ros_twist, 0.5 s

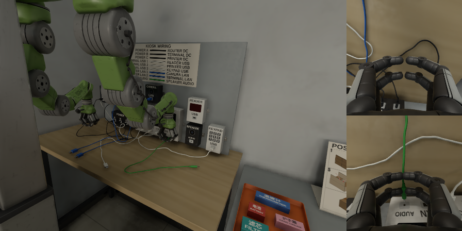R 578 -105 897, 2 1 -100, -1 100 0, 0, tips 19 -8 130, 18 4 130, -18 9 130, -18 -11 130. L 423 398 922, 4 1 -100, -17 99 0, 3, tips 19 10 131, 18 -9 130, -18 -10 130, -18 9 131. Base. Camera -247 -581 1336, 85 46 -28, 49 -87 6

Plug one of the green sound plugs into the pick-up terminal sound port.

right_twist: {linear: {x: 0.013, y: 0.000, z: -0.002}, angular: {x: 0.00, y: 0.00, z: 0.00}}
right_gripper: {position: 0.000}
right_thumb: {thumb_x: 0.000, thumb_y: 0.000, thumb_z: 0.000}
right_index: {index_x: 0.000, index_y: 0.000, index_z: 0.000}
right_middle: {middle_x: 0.000, middle_y: 0.000, middle_z: 0.000}
right_ring: {ring_x: 0.000, ring_y: 0.000, ring_z: 0.000}
left_twist: {linear: {x: 0.000, y: 0.000, z: 0.000}, angular: {x: 0.00, y: 0.00, z: 0.00}}
left_gripper: {position: 0.003}
left_thumb: {thumb_x: 0.000, thumb_y: 0.000, thumb_z: 0.000}
left_index: {index_x: 0.000, index_y: 0.000, index_z: 0.000}
left_middle: {middle_x: 0.000, middle_y: 0.000, middle_z: 0.000}
left_ring: {ring_x: 0.000, ring_y: 0.000, ring_z: 0.000}
cmd_vel: {linear: {x: 0.000, y: 0.000}, angular: {z: 0.000}}
